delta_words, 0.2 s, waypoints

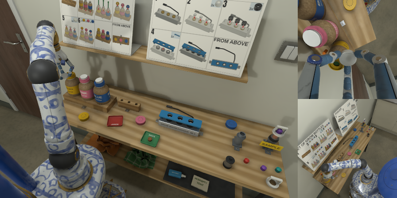R -466 536 812, 1 100 1, -99 1 -16, 36, tips 0 -25 146, 23 14 146, -22 13 146. Base. Camera 747, 0 66 75, 100 0 0

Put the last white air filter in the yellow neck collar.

R left 3 up 17 away 39 tipaway 0 close 14t500511496i487491494m512493495 B500500500
